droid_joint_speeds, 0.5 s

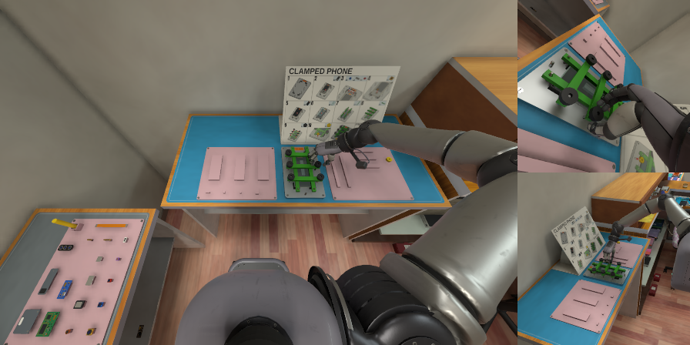R joints 123 53 26 90 -21 -44 -88, 488 -230 57, 0 -1 -100, 25 97 -1, 30, tips 12 18 104, 20 60 105, 5 60 105, -9 34 55. Torso joints 830. Base. Head 0 59. Camera 118 -3 602, 52 0 -86, 0 -100 0

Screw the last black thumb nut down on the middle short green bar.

[-0.43, -0.55, 0.29, -0.77, -0.25, -1.18, -1.37, 0.65, 0.001, 0.003, 0.000, 0.000, -0.003, 0.000, 0.000, -0.004, 0.000, 0.000, 0.000, 0.000, 0.000, 0.000, 0.000, 0.000, 0.00, 0.00]
